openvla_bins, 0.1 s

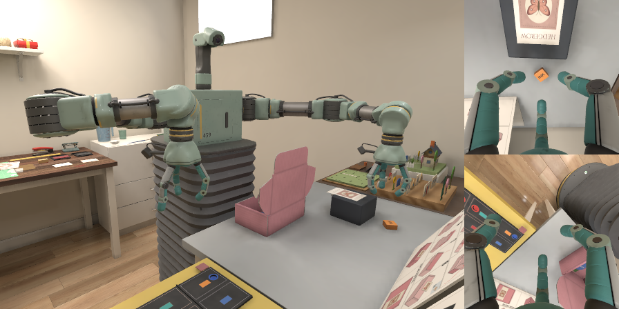R -128 108 724, -1 97 23, 52 -19 84, 91, tips 0 -78 146, 37 22 147, -32 21 146. L 501 112 903, -1 97 23, 29 -21 93, 62, tips 0 39 147, 33 -19 147, -34 -19 147. Base. Camera 1236, 1 -97 -22

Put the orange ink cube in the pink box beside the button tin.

128 128 128 128 128 128 163 128 128 128 128 128 128 128 128 128 130 141 128 128 127 127 111 128 128 128 128 128 128 128 128 128 128 128 128
